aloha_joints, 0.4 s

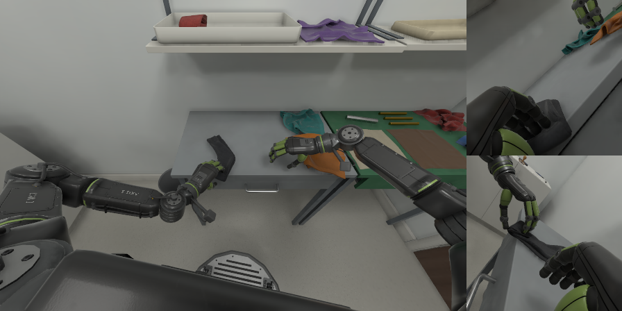R joints 61 45 -68 85 124 -59 -71, 484 -104 831, 0 37 -93, 0 93 37, 62, tips 15 8 124, 21 85 126, 4 85 125, -13 86 121, -28 88 109. L joints 56 58 -105 132 -30 -62 99, 410 130 776, 51 -17 -85, -80 27 -53, 42, tips 14 -19 124, 20 -76 126, 4 -75 125, -13 -76 121, -28 -77 110. Torso joints 337. Base. Head 10 50. Camera 97 14 1301, 63 11 -77, 17 -98 0
[0.974, 1.012, -1.833, 2.312, -0.531, -1.080, 1.722, 0.44, 0.014, -0.019, 0.124, 0.020, -0.076, 0.126, 0.004, -0.075, 0.125, -0.013, -0.076, 0.121, -0.028, -0.077, 0.110, 1.066, 0.791, -1.189, 1.490, 2.160, -1.023, -1.232, 0.64, 0.015, 0.008, 0.124, 0.021, 0.085, 0.126, 0.004, 0.085, 0.125, -0.013, 0.086, 0.121, -0.028, 0.088, 0.109, 0.337, 0.000, 0.000, 0.000, 0.175, 0.872]

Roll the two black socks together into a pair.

[0.858, 0.997, -1.828, 2.241, -0.826, -1.105, 1.855, 0.47, 0.014, -0.017, 0.124, 0.022, -0.078, 0.125, 0.004, -0.077, 0.125, -0.013, -0.077, 0.121, -0.028, -0.078, 0.110, 1.066, 0.791, -1.189, 1.489, 2.160, -1.024, -1.233, 0.64, 0.015, 0.008, 0.124, 0.021, 0.084, 0.126, 0.004, 0.084, 0.125, -0.013, 0.085, 0.121, -0.028, 0.088, 0.109, 0.337, 0.000, 0.000, 0.000, 0.175, 0.872]
